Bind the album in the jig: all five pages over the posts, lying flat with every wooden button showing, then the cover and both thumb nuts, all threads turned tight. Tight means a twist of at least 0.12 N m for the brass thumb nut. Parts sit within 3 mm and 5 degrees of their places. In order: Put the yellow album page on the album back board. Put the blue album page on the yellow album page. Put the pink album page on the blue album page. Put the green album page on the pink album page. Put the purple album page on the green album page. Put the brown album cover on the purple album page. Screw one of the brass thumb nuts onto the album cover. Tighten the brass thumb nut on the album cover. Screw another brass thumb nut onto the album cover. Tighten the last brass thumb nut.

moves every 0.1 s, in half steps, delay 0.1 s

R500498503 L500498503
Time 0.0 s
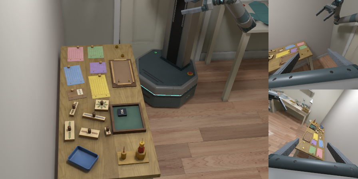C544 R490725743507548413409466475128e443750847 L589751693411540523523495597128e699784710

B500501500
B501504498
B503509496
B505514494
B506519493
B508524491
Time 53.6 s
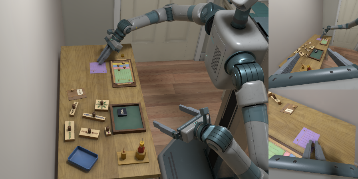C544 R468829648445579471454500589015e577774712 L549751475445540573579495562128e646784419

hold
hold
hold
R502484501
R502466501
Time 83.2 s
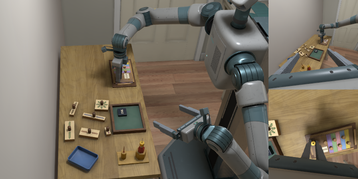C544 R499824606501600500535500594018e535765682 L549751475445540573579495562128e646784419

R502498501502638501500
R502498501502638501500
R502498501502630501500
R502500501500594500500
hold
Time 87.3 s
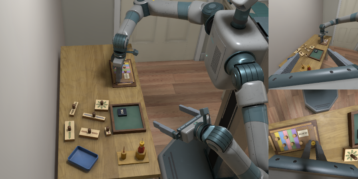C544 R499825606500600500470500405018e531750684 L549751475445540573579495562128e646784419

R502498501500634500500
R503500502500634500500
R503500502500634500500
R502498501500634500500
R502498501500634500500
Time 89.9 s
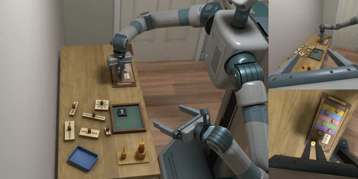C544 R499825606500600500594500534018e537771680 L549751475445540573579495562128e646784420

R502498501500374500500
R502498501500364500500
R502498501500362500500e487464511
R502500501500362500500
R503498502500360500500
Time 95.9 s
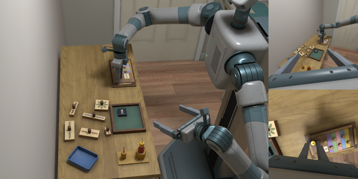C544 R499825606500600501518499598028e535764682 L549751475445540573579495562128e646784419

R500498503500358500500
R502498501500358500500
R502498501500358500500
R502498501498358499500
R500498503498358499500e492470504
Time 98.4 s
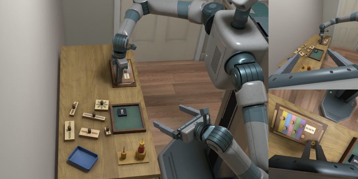C544 R499825606500600500529500404018e530747684 L549751475445540573579495562128e646784419

R502500501499636502500e504516498
R500500503500638500500
R502500501500638500500
R502500501500638500500
R503500502500636500500
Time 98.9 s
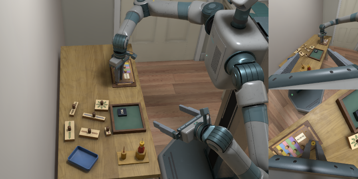C544 R499825606500600501436500423018e531751684 L549751475445540573579495562128e646784420

R503500502500636500500
R503500502500636500500
R502500501500636500500
R502500501500636500500
R502500501500636500500
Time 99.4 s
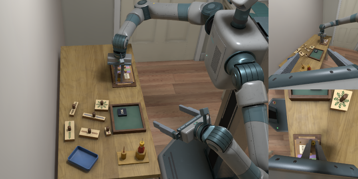C544 R499825606500600501400500510018e532756684 L549751475445540573579495562128e646784420

R502500501500638500500e505520496
R502500501500638500500
R502500501502638501500
R502500501502636501500
R502500501502636501500
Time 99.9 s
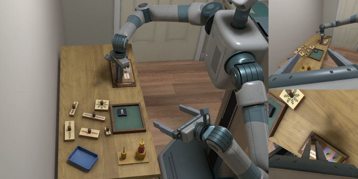C544 R499825606501600500453500588018e534760683 L549751475445540573579495562128e646784420

R502500501499638502500
R502500501499638502500
R503500502500630500500
R503500502500594500500
R503500502500552500500
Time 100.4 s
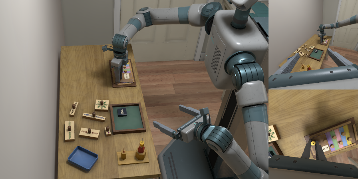C544 R499825606500600500546500589018e536766682 L549751475445540573579495562128e646784420

hold
hold
R502500501
hold
R502500501500524500500
R502500501500566500500
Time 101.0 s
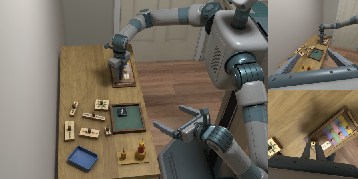C544 R499825606500600500564500576018e536768681 L549751475445540573579495562128e646784420

R502500501500582500500
R502500501500564500500
hold
hold
hold
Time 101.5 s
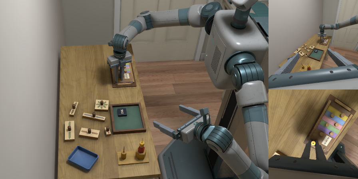C544 R499825606500600500588500547018e537770680 L549751475445540573579495562128e646784420

hold
R503500502500538500500e501504498
R503500502500574500500
R503500502500604500500
R503498502500606500500
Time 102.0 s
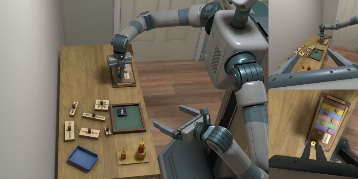C544 R499825605500600500597500524019e537771680 L549751475445540573579495562128e646784420

R503498502500578500500
hold
R502498501500516500500
hold
hold
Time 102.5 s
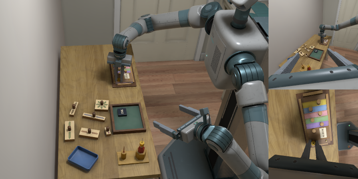C544 R499825606500600500599500483018e539775679 L549751475445540573579495562128e646784420

hold
R502498501500460500510
R502498501500416500500
R500498503500380500500
R502498501500370500500
R502498501500368500500
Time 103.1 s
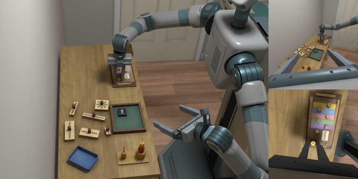C544 R499825606500600500598500519028e538772680 L549751475445540573579495562128e646784420

R503498502498366499500
R503498502498366499500
R500498503498366499500
R502498501500368500500
R502498501500372500495
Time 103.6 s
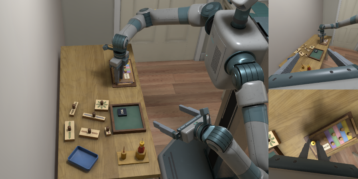C544 R499825606501600500542499591028e535766682 L549751475445540573579495562128e646784420

R502498501500400500500e491474506
R502498501500438500495
R502500501499502502500
R502500501499558502495
R502500501499596502500
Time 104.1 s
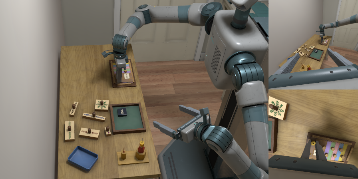C544 R499825606500600501481499598019e534762682 L549751475445540573579495562128e646784419

R502500501500612500500
R502500501500616500500
R502500501500612500500
R502500501500580500500
R502498501500544500500
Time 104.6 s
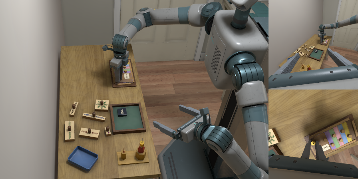C544 R499825606500600501552499585019e536766681 L549751475445540573579495562128e646784419

hold
R502498501500504500505
hold
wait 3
R502498501499538502500
R502498501499574502500
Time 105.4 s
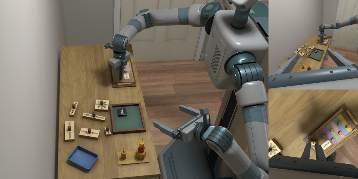C544 R499825605500600501567499574018e536768681 L549751475445540573579495562128e646784419

R502500501499604502500
R502500504500606500500
R503500502500578500500e505514494
hold
hold
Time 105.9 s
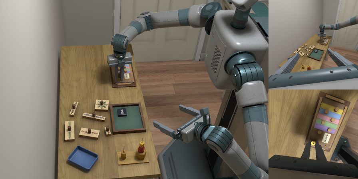C544 R499825605500600500597500524019e538772680 L549751475445540573579495562128e646784419

hold
hold
R503500502500546500500
R503500502500582500500
R503500502500580500500
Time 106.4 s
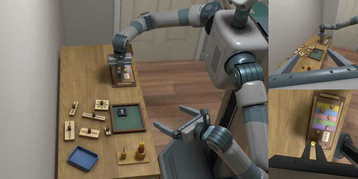C544 R499825605500600500600500507019e538773680 L549751475445540573579495562128e646784420

R503498502500548500500
hold
hold
hold
hold
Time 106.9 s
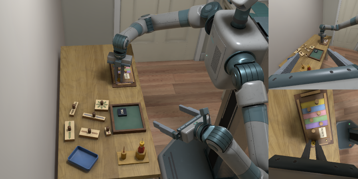C544 R499825606500600500598500479018e539775679 L549751475445540573579495562128e646784420

R502498501500500500515
hold
hold
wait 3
R502484504500494500500
R501466508500484500504
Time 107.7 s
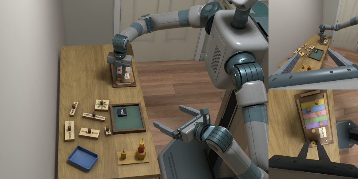C544 R499825605500600500598500479033e539775679 L549751475445540573579495562128e646784420

R499448532500464500500
R498442560498446499500
R496452596498436499500
R496470621498434499500
R495484635500434500500
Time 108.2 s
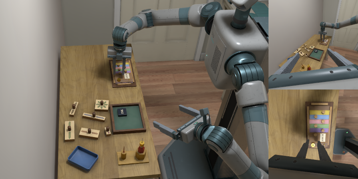C544 R498816613500600500600500505037e539768686 L549751474445540573579495562128e646784420

R494490640500434500500
R494494640500434500500
R496496641500434500500
R496498641500434500500
R496498641500432500500
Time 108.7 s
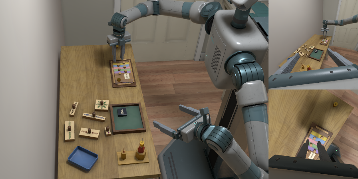C544 R496814641501600500587500550037e552758705 L549751475445540573579495562128e646784420

R494500640502430501500
R494502640502430501500
R494504640502430501500
R494506637500430500500
R494514630500430500500
